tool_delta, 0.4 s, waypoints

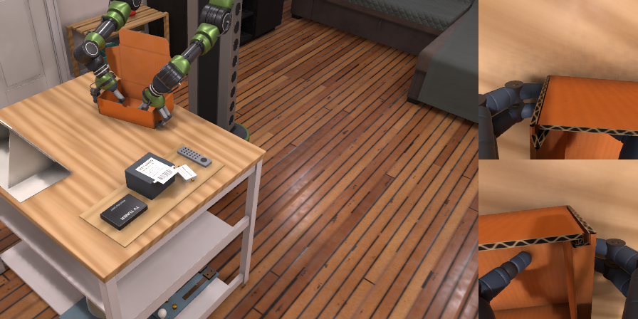R -461 1038 1588, -1 100 7, -93 -3 37, 61, tips 0 -40 138, 12 38 139, -12 38 139. L -267 1046 1484, -2 100 -7, -93 1 36, 25, tips 0 22 128, 12 -21 130, -12 -21 130. Base. Camera 1051, 4 63 78, 100 -6 0

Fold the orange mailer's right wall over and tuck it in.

R499500511496499501507t500493502i500499500m500500500 L500496506500500500480t500491496i500507498m500507498 B500500500
